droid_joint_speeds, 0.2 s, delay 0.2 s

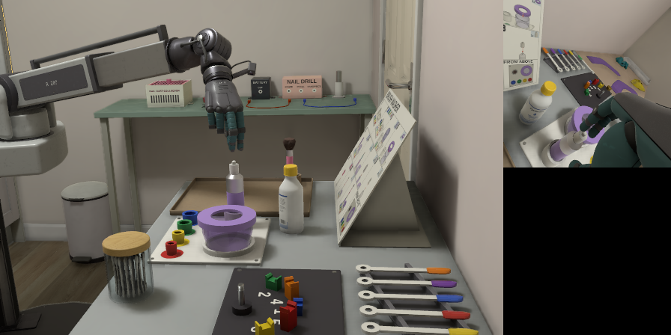R joints 38 101 215 -29 -74 48, 613 -538 184, 0 -5 -100, 9 -100 4, 40, tips 15 20 122, 24 75 123, 6 75 123, -8 31 76, -18 31 68. Torso joints 595. Base. Camera 495 -1719 466, 13 95 -28, 99 -14 -4

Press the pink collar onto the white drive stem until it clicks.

[-0.14, -0.10, -0.132, 0.25, 0.27, -0.49, 0.58, 0.000, 0.000, 0.000, 0.000, 0.000, 0.000, 0.000, 0.000, 0.000, 0.000, 0.000, 0.000, 0.000, 0.002, 0.006, 0.000, 0.000, 0.000, 0.00]
